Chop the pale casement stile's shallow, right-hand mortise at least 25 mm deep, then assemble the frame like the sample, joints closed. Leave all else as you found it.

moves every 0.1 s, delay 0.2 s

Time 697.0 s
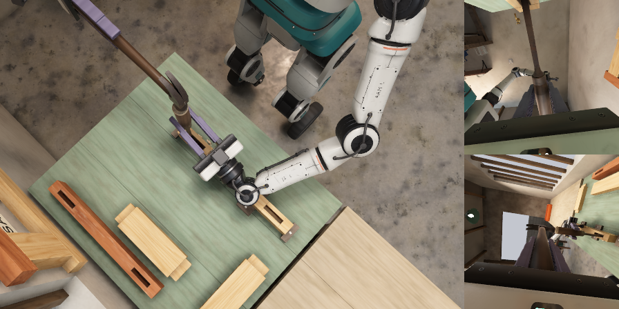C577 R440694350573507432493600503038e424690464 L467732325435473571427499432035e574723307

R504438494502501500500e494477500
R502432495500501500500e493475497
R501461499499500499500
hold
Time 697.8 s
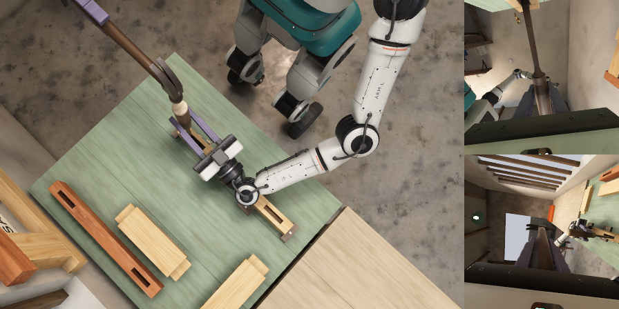C577 R441674349572507431495600505034e422683463 L467732325435473571427499432034e574723307

hold
R513466497483500484500
R522442497471500473500
R512469501482500482500
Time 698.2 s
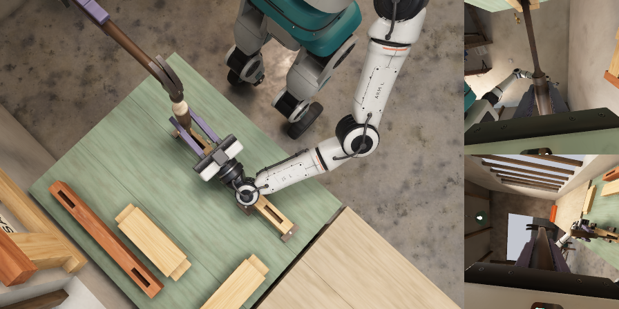C577 R443669348572493431505600494034e423687464 L467732325435473571427500432034e574723307

R497525502502500501500
R483594505520500520500
R476634509528500528500
R486577507515500514500e499495501 L500507500
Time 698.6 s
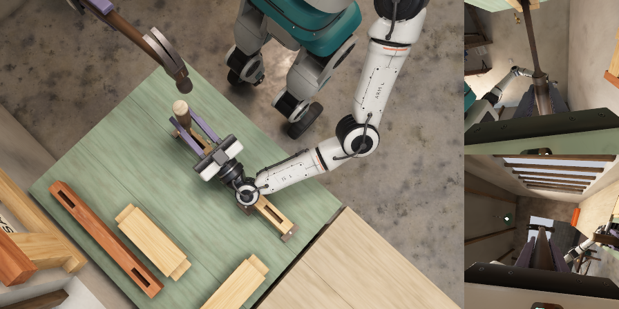C577 R445671349571484432511599487034e424692464 L467732325435473571427499432034e574723307

R501500500499500498500e499496501
R508466496497500495500e499494503
R511447495493500492500e499496501
R515415494484500484500e499499497
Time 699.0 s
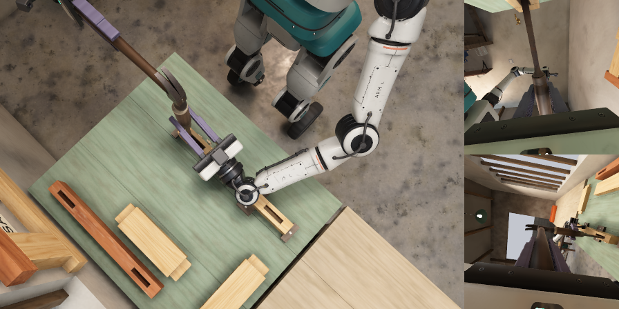C577 R441693351572500431500600499034e424691465 L467732325435473571427499432034e574723307

R515408495480500480500e500506492 L501506501
R507451498489499488500e500505494
R496518502503499502500e500501500
R482596504519500520500e500496505
